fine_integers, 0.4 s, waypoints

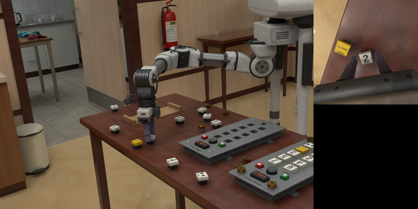R 759 289 33, -1 -1 -100, -32 -95 1, 48. Base. Camera 781 1646 585, -4 -95 -30, -99 7 -8
75883,28941,3274,30928,-5092,-111,4791,0,0,0

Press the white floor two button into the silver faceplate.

75882,28943,3282,30936,-5083,-107,2303,-14,-15,2
